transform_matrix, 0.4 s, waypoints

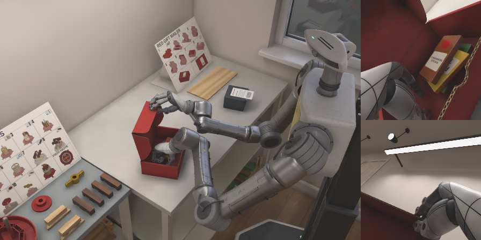R 710 -55 233, 84 45 -29, 31 5 95, 0, tips 17 43 134, 26 57 136, 7 58 135, -12 59 134. L 626 59 19, 5 17 -98, -96 27 0, 15, tips 15 -28 135, 16 -73 136, 7 -47 80, -11 -44 71. Base. Camera 188 1140 1257, 24 -73 -64, -95 -32 1
right matrix: -0.445 0.305 0.842 0.710 0.890 0.048 0.454 -0.055 0.098 0.951 -0.293 0.233; gripper: 0.000; thumb: 0.017 0.043 0.134; index: 0.026 0.057 0.136; middle: 0.007 0.058 0.135; ring: -0.012 0.059 0.134
left matrix: -0.262 -0.964 0.052 0.626 -0.948 0.267 0.171 0.059 -0.179 -0.005 -0.984 0.019; gripper: 0.015; thumb: 0.015 -0.028 0.135; index: 0.016 -0.073 0.136; middle: 0.007 -0.047 0.080; ring: -0.011 -0.044 0.071
base: 0.000 0.000 0.000

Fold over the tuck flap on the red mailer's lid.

right matrix: -0.449 0.254 0.857 0.713 0.889 0.030 0.457 -0.054 0.090 0.967 -0.239 0.219; gripper: 0.001; thumb: 0.018 0.058 0.128; index: 0.023 0.050 0.132; middle: 0.007 0.054 0.133; ring: -0.011 0.051 0.130
left matrix: -0.264 -0.963 0.043 0.626 -0.948 0.268 0.172 0.061 -0.178 0.004 -0.984 0.008; gripper: 0.024; thumb: 0.014 -0.022 0.136; index: 0.016 -0.079 0.137; middle: 0.007 -0.047 0.079; ring: -0.011 -0.044 0.072
